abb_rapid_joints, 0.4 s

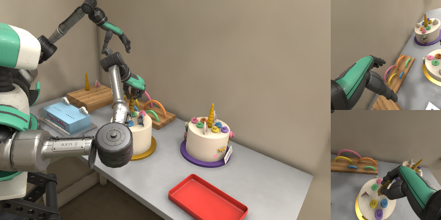R joints 97 22 -66 105 -116 86 -103, 488 81 1109, -4 33 -94, 99 12 0, 8, tips 15 35 125, 24 56 125, 6 60 125, -10 41 59, -21 41 54. L joints 126 67 -74 100 88 -98 32, 481 318 1237, 0 0 -100, -100 0 0, 96, tips 15 12 123, 21 -106 124, 4 -106 125, -13 -107 122, -28 -104 102. Torso joints 232. Base. Camera 216 -859 1553, 37 81 -46, 92 -39 6
T_ROB_R: MoveAbsJ [96.6,22.0,-65.5,104.8,-116.5,86.1,-102.6], vmax, fine, tool0;
T_ROB_R: g_MoveTo 7.8;
T_ROB_R: Set_thumb [15.3,35.3,124.6];
T_ROB_R: Set_index [23.6,56.4,125.3];
T_ROB_R: Set_middle [5.9,59.8,125.4];
T_ROB_R: Set_ring [-9.5,41.4,59.1];
T_ROB_R: Set_little [-21.5,41.0,53.8];
T_ROB_L: MoveAbsJ [126.0,67.1,-74.2,99.6,87.8,-97.9,31.9], vmax, fine, tool0;
T_ROB_L: g_MoveTo 96.0;
T_ROB_L: Set_thumb [15.1,12.0,123.1];
T_ROB_L: Set_index [21.1,-105.7,124.2];
T_ROB_L: Set_middle [4.0,-106.2,125.3];
T_ROB_L: Set_ring [-12.5,-106.9,121.5];
T_ROB_L: Set_little [-28.1,-104.4,102.2];
Set_torso [232.0];
Set_base [0.0,0.0,0.0];

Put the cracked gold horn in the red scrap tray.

T_ROB_R: MoveAbsJ [106.7,16.1,-64.1,94.3,-110.8,94.7,-108.6], vmax, fine, tool0;
T_ROB_R: g_MoveTo 0.0;
T_ROB_R: Set_thumb [15.2,41.3,122.5];
T_ROB_R: Set_index [23.6,54.0,124.5];
T_ROB_R: Set_middle [5.7,55.8,123.9];
T_ROB_R: Set_ring [-10.5,42.4,58.1];
T_ROB_R: Set_little [-21.5,41.0,52.8];
T_ROB_L: MoveAbsJ [126.0,67.2,-74.2,99.7,87.8,-97.9,31.8], vmax, fine, tool0;
Set_base [0.1,0.0,0.0];
